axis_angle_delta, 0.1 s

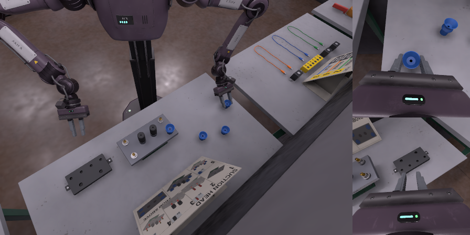R 475 -291 160, 74 3 -68, 4 -100 0, 26. L 305 493 33, 67 29 -69, 40 -91 0, 44. Base. Camera 843 54 923, -47 12 -88, 13 99 6

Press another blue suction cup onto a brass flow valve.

right position: 0.0 0.0 0.0; rotation: 0.87 0.49 0.08 0.1
left position: 0.0 0.0 -0.1; rotation: 0.65 0.63 -0.43 0.1; gripper: 3.4
base: 0.0 0.0 0.0
